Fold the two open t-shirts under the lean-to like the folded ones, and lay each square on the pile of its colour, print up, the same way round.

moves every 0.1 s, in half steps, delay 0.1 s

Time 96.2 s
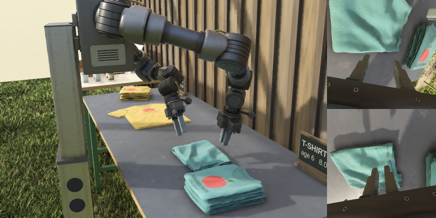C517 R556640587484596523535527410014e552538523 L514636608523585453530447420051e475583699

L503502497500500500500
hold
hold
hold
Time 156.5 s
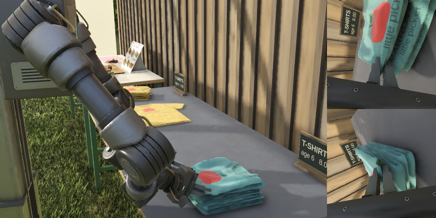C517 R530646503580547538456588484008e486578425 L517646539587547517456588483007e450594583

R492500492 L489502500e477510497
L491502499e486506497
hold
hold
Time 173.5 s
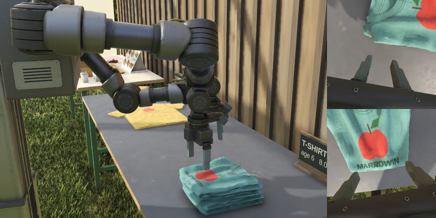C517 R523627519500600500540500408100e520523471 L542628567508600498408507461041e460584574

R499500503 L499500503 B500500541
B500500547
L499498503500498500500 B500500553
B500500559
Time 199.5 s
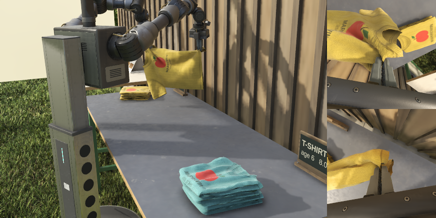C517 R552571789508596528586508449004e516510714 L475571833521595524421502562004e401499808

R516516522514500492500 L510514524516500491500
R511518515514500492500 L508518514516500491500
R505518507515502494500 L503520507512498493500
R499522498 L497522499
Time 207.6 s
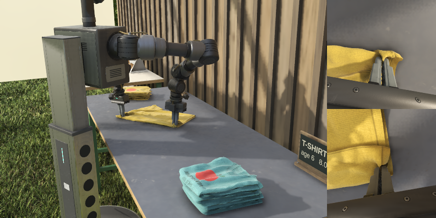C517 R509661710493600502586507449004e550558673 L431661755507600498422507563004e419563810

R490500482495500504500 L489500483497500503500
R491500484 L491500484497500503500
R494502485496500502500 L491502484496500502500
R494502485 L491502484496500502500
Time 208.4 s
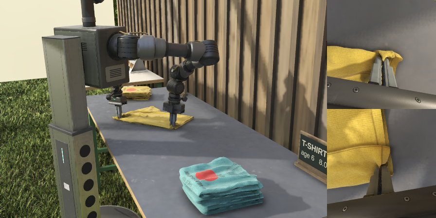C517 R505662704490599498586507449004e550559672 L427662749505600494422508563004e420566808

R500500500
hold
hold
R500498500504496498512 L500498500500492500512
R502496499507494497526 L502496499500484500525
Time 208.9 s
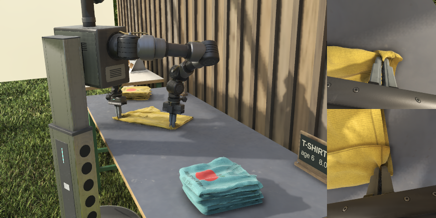C517 R505662704490599498586507449004e550559672 L427662748504600493422508562004e420566808

R503492497 L507494495
R503490497502498499530 L510492493500494500528
R504490498 L512492493
R507494501 L514494496
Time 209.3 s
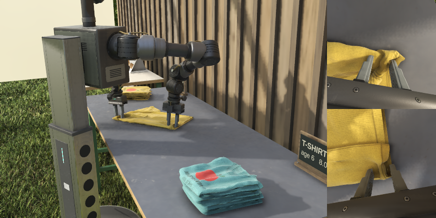C517 R506661704492600500587507451043e551558670 L428661748505600494418508557042e421565807

R510496509 L517496508
R514498518 L519498518
R515500526 L517500525
R514502527 L513502525e485488515
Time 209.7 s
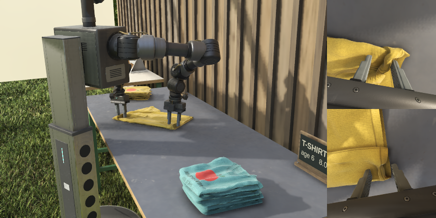C517 R508660705492600500587508451044e551557670 L432660749505600494418508556042e421563808

R508504518 L509504520
R504508509 L504506509
R501512502 L502510504
R501512502500502500493 L501510502500500500493
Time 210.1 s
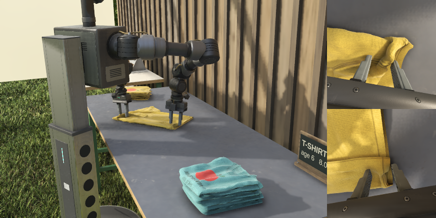C517 R510661709492600500587507451044e550558672 L434661753505600493418508557042e419562810

R497510503 L502506499
R493504505500500500491 L505502496500500500486
R493500505 L507500495
R493498503502500499492 L507500495500500500492
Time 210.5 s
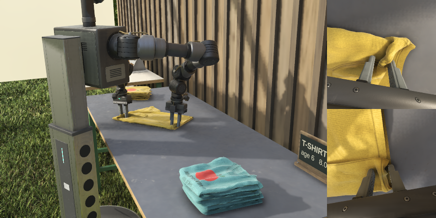C517 R509663710491600500587507451029e550559673 L434662753505600493418508556028e419563809

R493500503 L507500495
R493500503500500500492 L507500495500500500493
R493500505 L507500495
R493500505500500500495 L505500496500500500495
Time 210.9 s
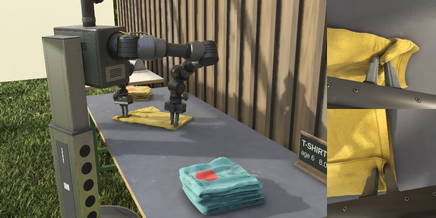C517 R508663711492600500587507451014e549559674 L436662751505600493418508556013e421563808

R493500503 L505500496
R493500503e495498513 L505500496
hold
L502500499
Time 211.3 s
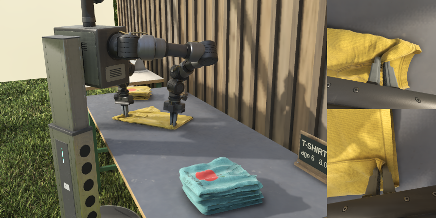C517 R507663711492600501587507451007e549559676 L437662751505600493418507556007e421563808

hold
R499500498500500500495 L500500500500500500495
hold
hold
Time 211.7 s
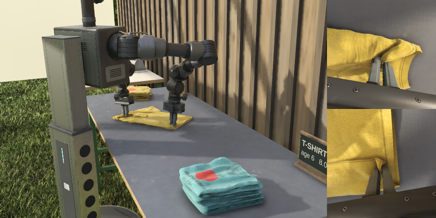C517 R506663711492600501587507451004e549559676 L437662751505600493418507556007e421564808

hold
hold
hold
hold
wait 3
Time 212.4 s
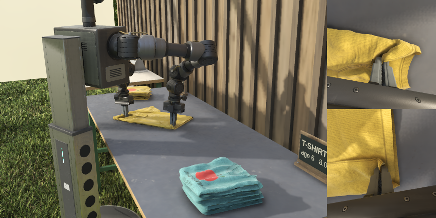C517 R506663711492600500587507451004e549559676 L437662751505600493418508556004e421564808

R498490494 L498492494
R495482489 L493484490
R494478485 L492480486
R492480482 L489482485
R490484481 L488484481
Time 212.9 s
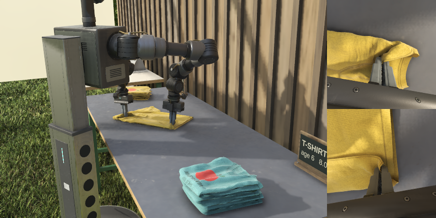C517 R505659709492600501587507451004e550557674 L436659749505600493418508556003e423561806

R488486477 L486486478
R486488473 L485488474
R485488469 L481488471
R485492469 L481492471
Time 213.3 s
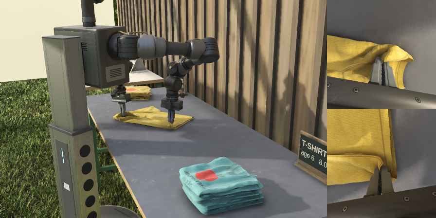C517 R503657705492600501587507451004e550556673 L433657745505600493418508556003e426561804

R488494472 L482494473
R486498473 L484498477
R487500475 L484502478
R489504479 L487504479e520506476
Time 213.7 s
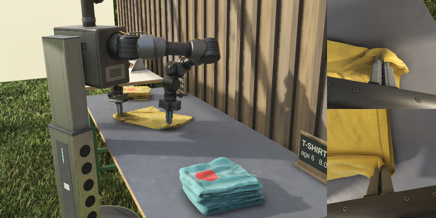C517 R500656699492600501587507451004e551557670 L429656739505600493418508556003e432562799

R493506483 L491506484
R496508491 L494508492
R499510498 L499510498
R500512504 L502512504
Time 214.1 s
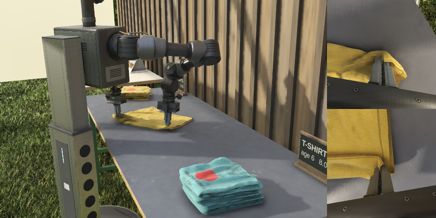C517 R499657696492600501587507451004e551558669 L428657736505600494418507556003e434563796

R503516507e497504508 L502514506
R505518511e498504510 L504518509
R507518512e497506508 L508518514
R506512508e499506503 L507512510
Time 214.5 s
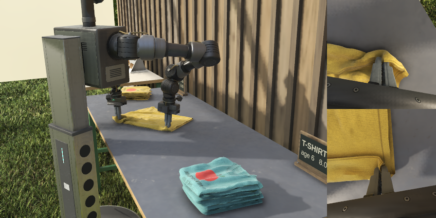C517 R500661697492600500587507451004e550560670 L428660737504600493418507556003e431567798

Re499504498
hold
hold
L498500501
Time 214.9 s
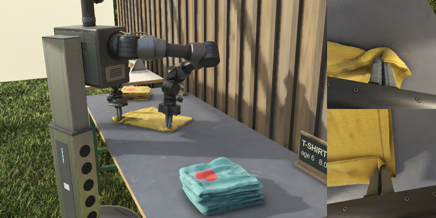C517 R500661698492600501587507451004e550560670 L429661738505600493418507556003e430567799

R500500500500500500510 L497500503500500500511
R504502498 L495502504
R506504498500500500520 L494502502500500500521
R507504495 L493500503
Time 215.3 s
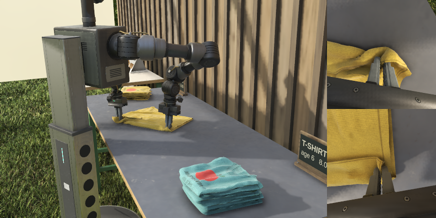C517 R500662698492600501587507451012e550560669 L429661739505600493418508556015e430567799

R510502493498500496500 L489500505501500502500
R514500492497500493500 L484500509503500507500
R518500490494500492500 L481502510507500510500
R521500487493500490500 L479502513507500510500
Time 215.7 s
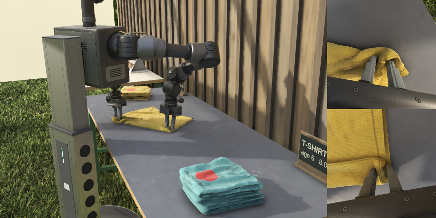C517 R502662697494600499587505451024e551560669 L426662740503600494418505556024e429567800

R522500486493500490500 L477502512507500510500
R524500485495500487500e497504508 L477500512505500511500
R523500488495500487500e498508505 L479500513507500510500
R519500490493500490500e497508508 L480500515507500510500
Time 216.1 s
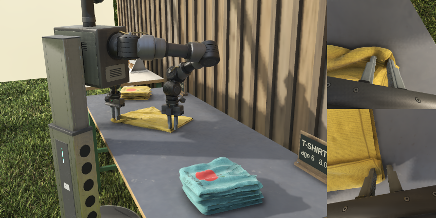C517 R508662694503600495587495451024e550560671 L421662743494600499418496557025e431566798

R517496495494500492500e499504507 L485496511506500508500
R514490496e501494502 L489490511502500506500
R512482502500508500503 L497482508500494500500
R509476507503520503500 L504476505500480496500
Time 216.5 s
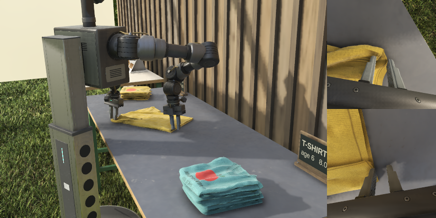C517 R511661693507599492586490450024e550559671 L419661745489599502418490556024e432564798

R505470513506532504500 L514470503501468493503
R505466522508536503500 L524466505501462493500
R504464529508536503500 L534464507499462494500
R502460536506536504500 L543462510499464492500
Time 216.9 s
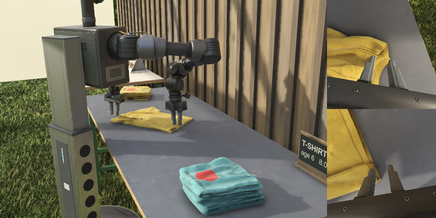C517 R512655696503600495574494433027e552554667 L422654746494600501407494536027e431557800

R501454543506538504503 L555456511501464491503e501442506
R501450549506538504500 L564452512501464493500e503436503
R500460541505528502500 L553460508500472496500e503450501
R500478522503514501500 L528478504500484496500
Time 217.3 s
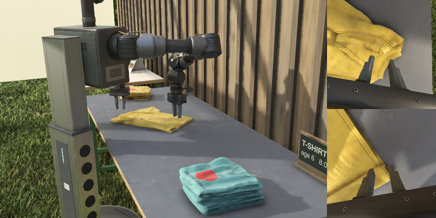C517 R513647704500600499556499417030e552549668 L432647748499600500401499515030e431548801

R498496505 L505496502499496498500
hold
L500500500
R500500500500500500503 L502504499500502500505
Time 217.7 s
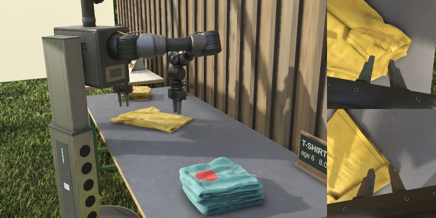C517 R513644706500600500551500414030e552547669 L436644749500600500400500508030e431545801

R503498503500504500500 L518524501500514500500
R505496507500510500500 L535544505500528500510
R507496510500512500500 L542554506500536500500
R507496510500512500500 L537550506500536500506
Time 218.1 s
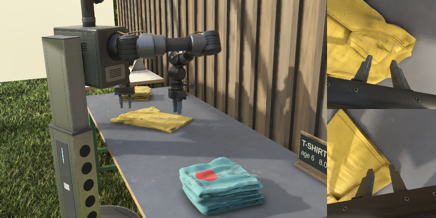C517 R513643707500600500547500412033e552547669 L440650749500600500402500521040e431551801

R507496510500512500500 L528544504502536499500
R507496510500512500503 L520536502502532499500
R507498510500512500500 L513532501499522498500
R507498510500512500500 L506528499
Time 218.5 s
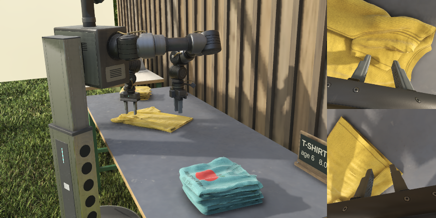C517 R515643709499600500539500408036e551546670 L446659750500600500410500543046e432557799

R507500512500514500500 L503522501
R507500512500516500500 L504514500
R507500510497516499500 L509508505e503498497
R507500510497516499500 L511502511e500494500
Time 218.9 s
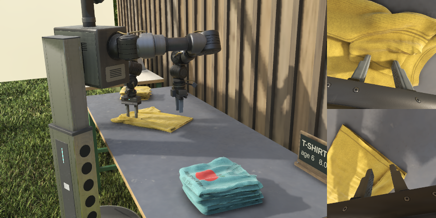C517 R516643712499600500531500405036e551546670 L447663750500600499411500545046e432560799

R508500514500516500500 L513500521e495494504
R508500514500516500503 L515500526
R508500514498516501500 L515500526
R507500512498516501500 L512496523
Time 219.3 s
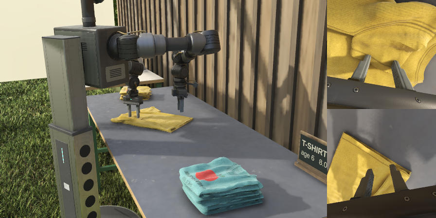C517 R518643714500600499518499402039e551546673 L450663754500600500411500545046e430558801

R507502512498516501500 L510488518
R508502514499516498500 L507478512500498500500
R506502515499516498500 L509470516500484500500
R506500515500516500500 L512466523500468500500
